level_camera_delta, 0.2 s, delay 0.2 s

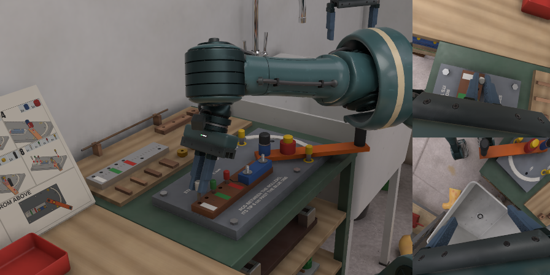R 375 317 1302, 0 100 0, -97 0 -26, 110. L -41 523 880, -28 89 -36, -80 0 61, 12. Base. Camera 581, -2 42 91, 100 5 0

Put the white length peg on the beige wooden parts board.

L498483506499503499488 B500500500
